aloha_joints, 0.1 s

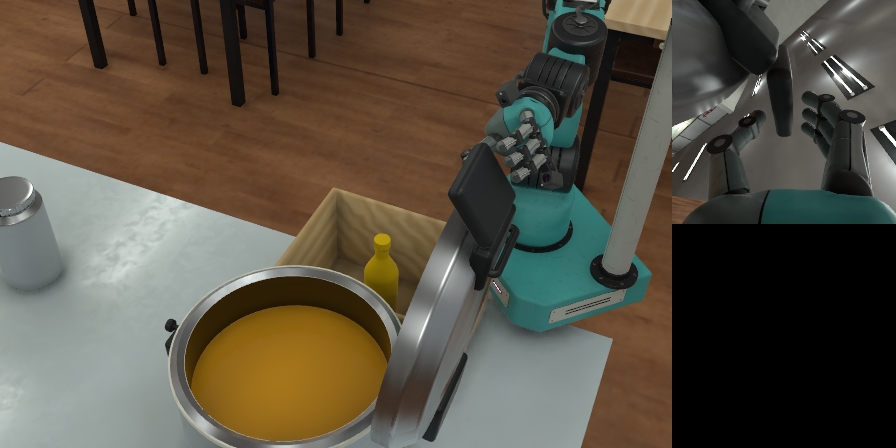R joints -56 0 97 15 -14 -54, 399 414 692, 75 65 12, -59 58 56, 38, tips 0 -27 122, 19 25 123, 0 26 123, -19 25 124. Camera 809 1057 1302, -24 -69 -69, -94 34 -1
[-0.971, 0.003, 1.687, 0.269, -0.238, -0.934, 0.36, 0.000, -0.027, 0.122, 0.019, 0.025, 0.123, 0.000, 0.026, 0.123, -0.019, 0.025, 0.124]

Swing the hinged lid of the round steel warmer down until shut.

[-0.962, 0.030, 1.653, 0.258, -0.233, -0.937, 0.26, 0.000, -0.022, 0.121, 0.019, 0.023, 0.122, 0.000, 0.023, 0.122, -0.019, 0.023, 0.123]
